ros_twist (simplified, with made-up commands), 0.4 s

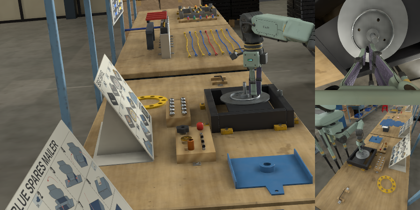R 509 -3 101, 0 0 -100, -42 -91 0, 8. Base. Camera 797 1758 614, 4 -96 -29, -100 -1 -9

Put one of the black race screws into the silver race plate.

twist: {linear: {x: 0.000, y: 0.000, z: -0.014}, angular: {x: 0.00, y: 0.00, z: 0.00}}
gripper: {position: 0.000}
cmd_vel: {linear: {x: 0.000, y: 0.000}, angular: {z: 0.000}}
